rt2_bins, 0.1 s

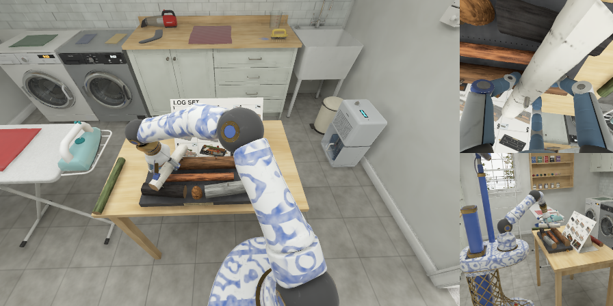R 516 380 142, 27 -5 -96, 39 92 7, 43, tips 0 -37 147, 22 13 145, -23 14 145. Base. Head -2 49. Camera 18 148 770, 66 -3 -75, -4 -100 0

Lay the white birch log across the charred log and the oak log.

0 128 127 126 128 128 128 205 128 128 128 128 128 128 128 128 128 128 128 128 128 128
